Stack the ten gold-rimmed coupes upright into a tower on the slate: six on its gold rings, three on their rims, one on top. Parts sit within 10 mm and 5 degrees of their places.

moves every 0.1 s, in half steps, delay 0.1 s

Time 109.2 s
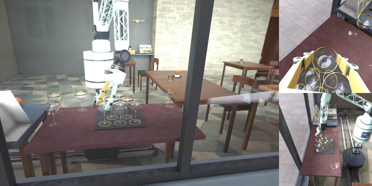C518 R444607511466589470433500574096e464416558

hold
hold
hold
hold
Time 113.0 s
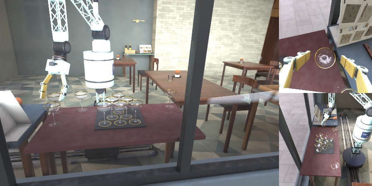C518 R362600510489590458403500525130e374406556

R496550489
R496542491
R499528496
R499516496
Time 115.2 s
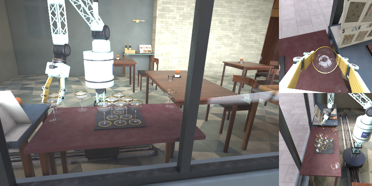C518 R365597508490590457403500523096e376404557

R576422509500488500500
R586432511500486500500
R594440511500486498500
R597446514502484498500
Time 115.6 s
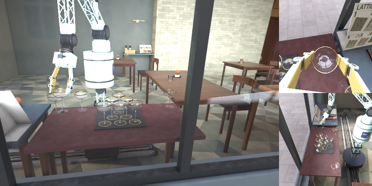C518 R381582511493590456401499515096e390390565

R600450513500482498500
R602452513500482498500
R602452513500484498500
R600452513500482498500
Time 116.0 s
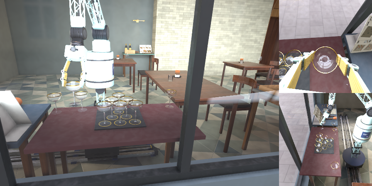C518 R402572513497590456400499504096e405380573

R602452513501482496500
R601452515501482496500
R602452513500482498500
R602452513500482498500
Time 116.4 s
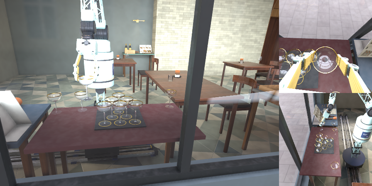C518 R420563516502590456400499493096e414374580

R602452513500482498500
R602456513501482496500
R600468513501482496500
R594484509499482496500
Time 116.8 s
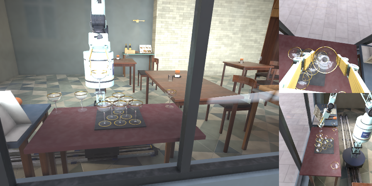C518 R443554519508590457402499480096e428366592

R578512510500484498500
R560538508500488498500
R538554505
R520554501499496496500
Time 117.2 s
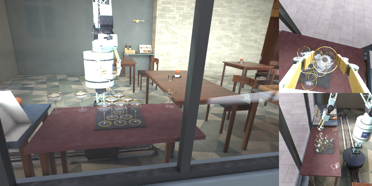C518 R455558520511590458404499473096e435368591

R508542502
R502528500
hold
hold
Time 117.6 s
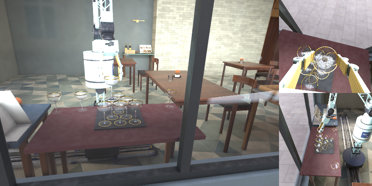C518 R457565521513590458404500472096e438375583

R498500500
hold
R500502500
R500506502
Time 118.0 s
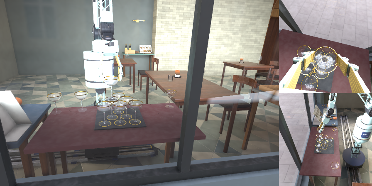C518 R456566521513590458404500472096e438375583

R500510500
R500516500
R500520500
R500520500
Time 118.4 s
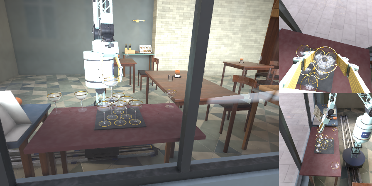C518 R456568521513590458404500472096e438377581

R500516500
R500510500
R500506500
hold
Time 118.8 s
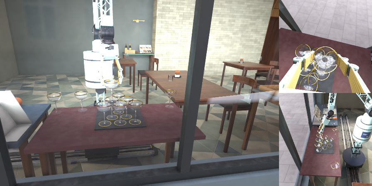C518 R456571520513590458404500472096e439380578

hold
R500502500500500500533
hold
hold
hold
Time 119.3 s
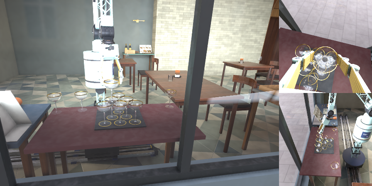C518 R456572521513590458404500472114e439380578

hold
hold
hold
hold
R502486500
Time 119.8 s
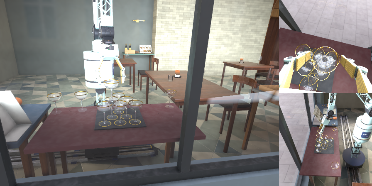C518 R456572521513590458404500472130e439380578

R503468503
R514444511500498500500
R528434521500494500500
R553440537502490502500
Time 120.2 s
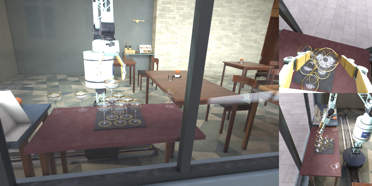C518 R459562523514590458405500470130e439372587

R573456550502486502500
R587478559500482500500
R590496564500482498500
R591508566500480498500
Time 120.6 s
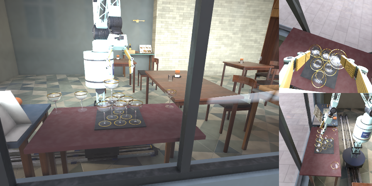C518 R475556534517590459408499460130e448367597

R596516565502480498500
R594520565502480498500
R594520565503478497500
R593520567501478496500
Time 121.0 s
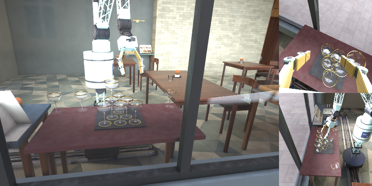C518 R494559547521590462415498448130e462368602

R591522566501478496500
R593522567503478497500
R594520565503478497500
R594520565502480498500
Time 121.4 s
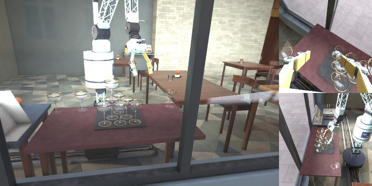C518 R510563559526590465422499438130e472371606

R593522567502480498500
R591522566503480497500
R590520566501478496500
R592520564501480496500
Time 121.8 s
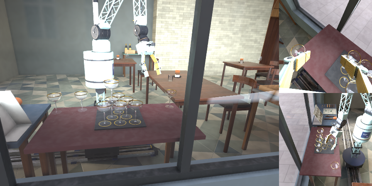C518 R531567574531590469432498427130e489375614

R594522565503480497500
R592526564503480497500
R590528564503480497500
R587540561502482498500
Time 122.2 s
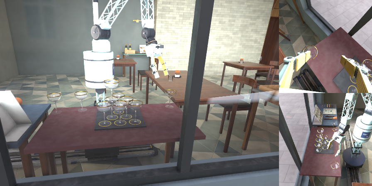C518 R548572585534590473441499420130e499379620

R581552558500484498500
R567566548501486496500
R553574537501490496500
R532572522503494497500
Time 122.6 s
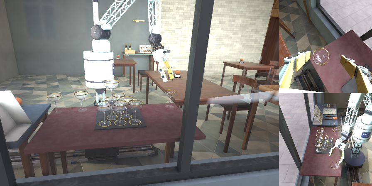C518 R563583596536590477449499414130e513388626

R518562512501496496500
R507544504
R502528500500498498500
R500512500
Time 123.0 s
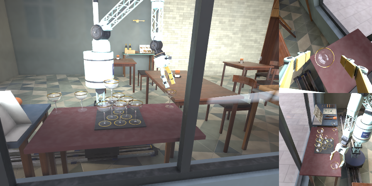C518 R567594598538590478451499413130e523400624

R498504500
hold
hold
R502512498
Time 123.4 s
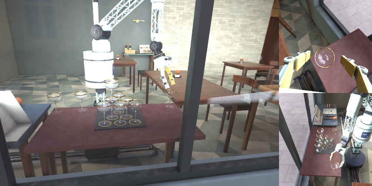C518 R567595598538590478451500413130e523402623

R505526497
R509544496
R512552494
R512552494
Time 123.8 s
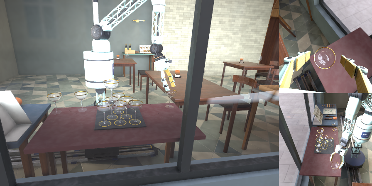C518 R568603598538590478451500413130e527409621

R510542494
R505528497
R502516498
hold
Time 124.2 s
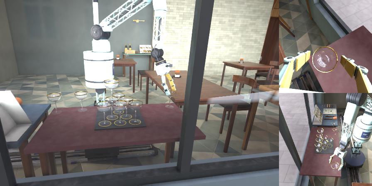C518 R569609597538590478451500413130e530415619

R500502500
hold
hold
R500500500500500500460
R500500500500500500460
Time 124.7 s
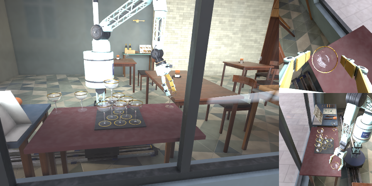C518 R569610597538590478451500413130e531416619

R500500500500500500460
R500500500500500500465
hold
hold
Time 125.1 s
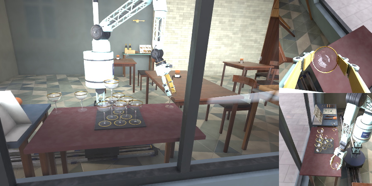C518 R569610597538590478451500413097e531416619

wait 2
R498488498
R495474495500498500500
R485454486
R472438471
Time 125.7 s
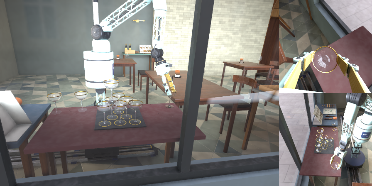C518 R569607596538590478451500413097e530414619

R452430452502498500500
R436432438502496500500
R428440428
R425446425500496500500
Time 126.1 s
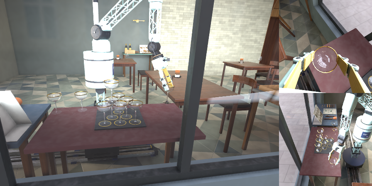C518 R560594588539590479453500412097e516401613

R423448425500496500500
R423450425500494500500
R423452425500494502500
R425450423500494502500
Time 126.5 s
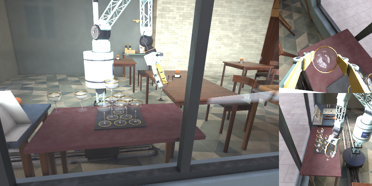C518 R545584573540590481456501410097e497391602

R425450423500494502500
R425450425500494500500
R425452425500494500500
R427452426498494500500
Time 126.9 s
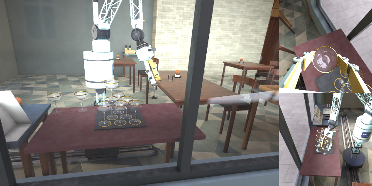C518 R527572556541590484462501408097e473381593

R427452426498496502500
R422454427500496502500
R417462425
R412470426
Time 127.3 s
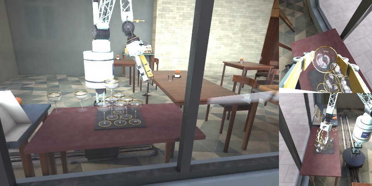C518 R511563541541590485465501406097e456376589

R410488436
R412504447
R423520462498502502500
R438526475
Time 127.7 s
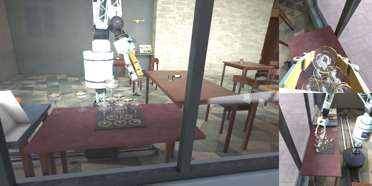C518 R493561528542590486466501406097e442377582

R460522489498504502500
R475516494
R488508499
R496504501
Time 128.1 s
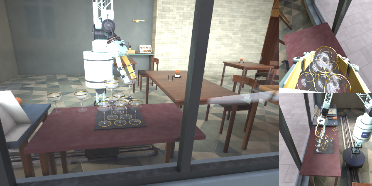C518 R485566526541590484464500407097e439379578

hold
hold
R498504502
R496510501
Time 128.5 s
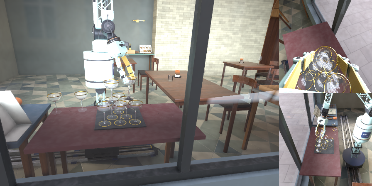C518 R485566526541590484464500407097e439379578

R492516500
R488518499
R490516500
R496514501
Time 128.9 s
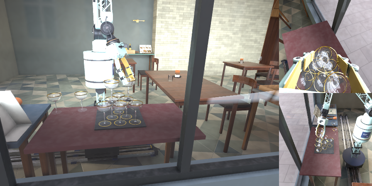C518 R483569526541590484464500407097e438382575

R500512500
hold
R500502500
hold
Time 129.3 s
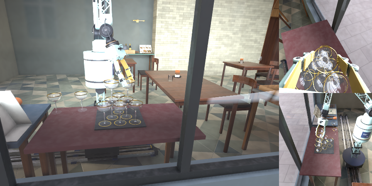C518 R483571526541590484464500407097e438383574

hold
hold
R500500500500500500533
hold
